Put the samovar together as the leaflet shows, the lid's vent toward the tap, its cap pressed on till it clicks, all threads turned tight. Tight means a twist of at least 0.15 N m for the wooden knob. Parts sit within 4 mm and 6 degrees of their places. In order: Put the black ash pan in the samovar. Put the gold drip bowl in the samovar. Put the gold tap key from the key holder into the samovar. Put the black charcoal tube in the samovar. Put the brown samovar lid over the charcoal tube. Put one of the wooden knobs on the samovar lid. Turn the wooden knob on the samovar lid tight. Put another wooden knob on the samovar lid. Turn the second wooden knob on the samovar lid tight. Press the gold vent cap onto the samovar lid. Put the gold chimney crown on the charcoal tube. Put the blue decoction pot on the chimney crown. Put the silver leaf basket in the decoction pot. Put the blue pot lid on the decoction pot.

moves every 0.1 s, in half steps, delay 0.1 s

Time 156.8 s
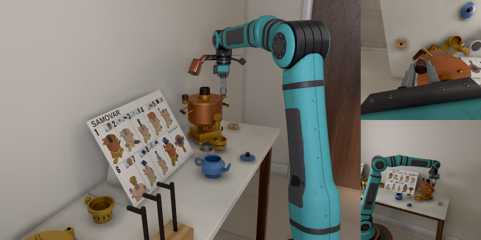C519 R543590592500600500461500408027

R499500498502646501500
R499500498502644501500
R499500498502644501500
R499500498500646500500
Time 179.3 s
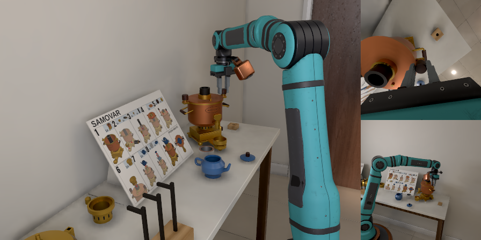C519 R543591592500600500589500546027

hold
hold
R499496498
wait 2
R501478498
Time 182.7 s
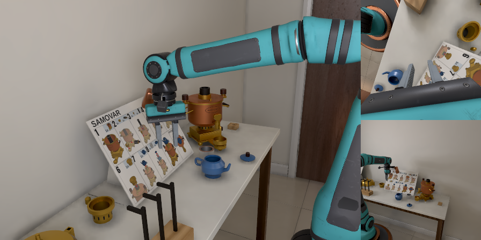C519 R481598455504600493408501460035

R437516358494412498500
R437516358496410499500
R439516361496410499500
R437518368496410499500
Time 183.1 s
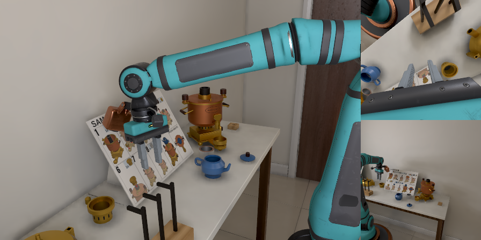C519 R472600435508600495435501424035

R435520381496412499500
R429524406497412497500
R425528432497412497500
R418536467497410497500
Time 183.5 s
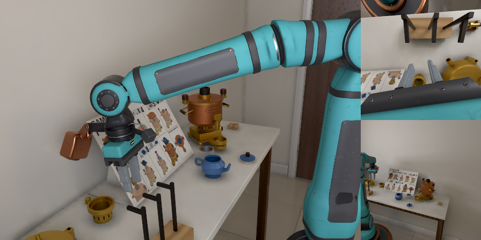C519 R460605415512599500487501401035

R411540498499410498500
R404546532499410498500
R401550558501412498500
R397554580501412498500
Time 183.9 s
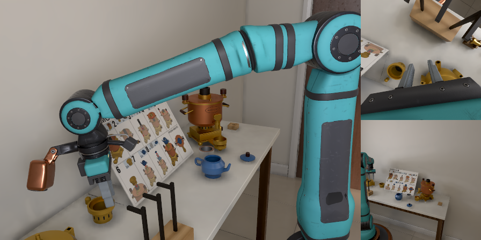C519 R447611416513599505532500405035

R396554592501410498497
R394556597501410498500
R393556601502410499500
R396556606504412501500
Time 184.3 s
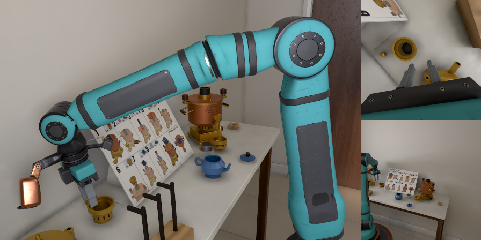C519 R427622432510599511578499437032

R407554613504418501500
R442544619504438501500
R482534619504460499500
R512522599504480501500
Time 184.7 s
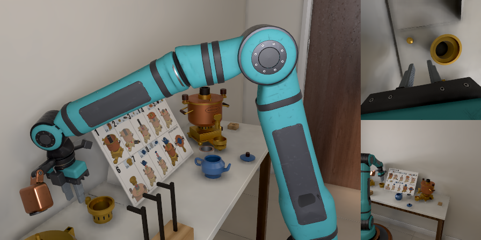C519 R416630451505599516596499472032

R524514571
R520508539502496501500
R513502520
hold
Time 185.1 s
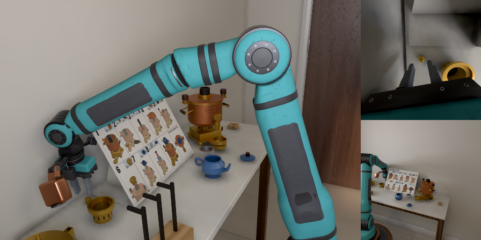C519 R418633460504599517597500476032

hold
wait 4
R506496502
hold
hold
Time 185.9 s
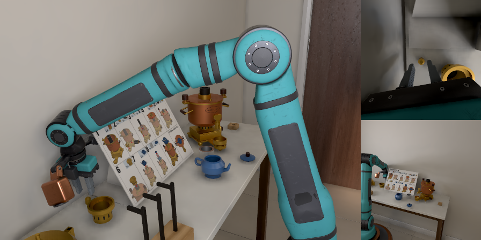C519 R419632461504598517597500476032

hold
R502498501
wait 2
R502508501
R501520502
R501532502499502502500
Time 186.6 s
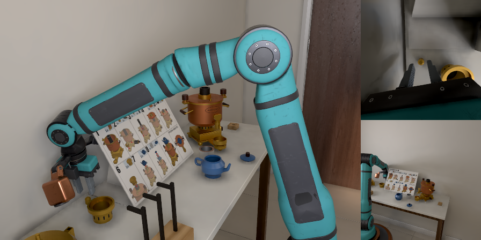C519 R419634461504598517597500476032

R501538502
R504532501
R504524501500500500500
R502512501
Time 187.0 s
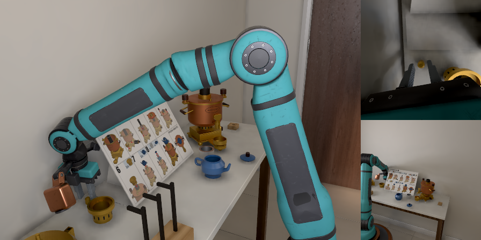C519 R419640461504598517597500475032

hold
hold
R502498499500500500480
hold
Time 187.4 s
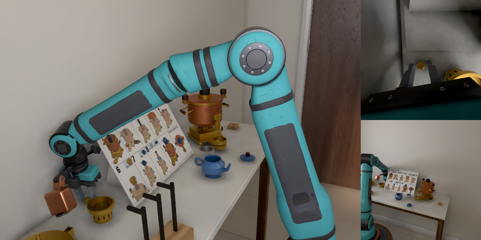C519 R419641461504598517597500476032

hold
hold
hold
R502496501500500500493
R502496501500500500504
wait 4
R502480501499500502492
